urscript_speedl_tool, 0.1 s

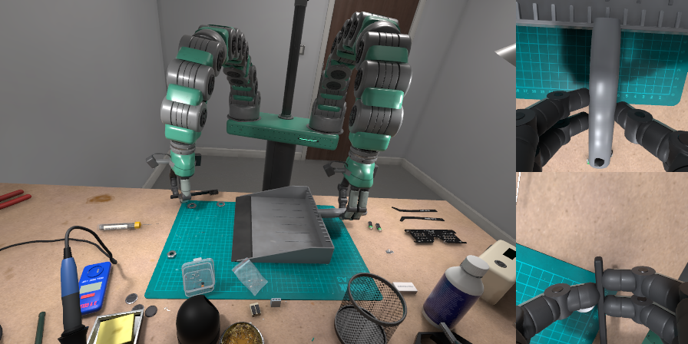R -185 387 538, -13 99 2, -48 -8 88, 1, tips 0 -10 129, 12 7 130, -12 7 130. L 251 357 483, 0 100 0, -4 0 100, 16, tips 0 17 145, 12 -16 147, -12 -16 147. Camera 1214, 4 48 88, 100 -7 0

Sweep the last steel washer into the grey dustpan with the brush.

speedl(in_tool([-0.002, -0.016, -0.002, 0.02, 0.01, -0.17]), a=5) # right
rq_move(255) # right
set_thumb([0.000, 0.000, 0.000]) # right
set_index([0.000, 0.000, 0.000]) # right
set_middle([0.000, 0.000, 0.000]) # right
speedl(in_tool([0.000, 0.000, 0.000, 0.00, 0.00, 0.00]), a=5) # left
rq_move(253) # left
set_thumb([0.000, 0.000, 0.000]) # left
set_index([0.000, 0.000, 0.000]) # left
set_middle([0.000, 0.000, 0.000]) # left
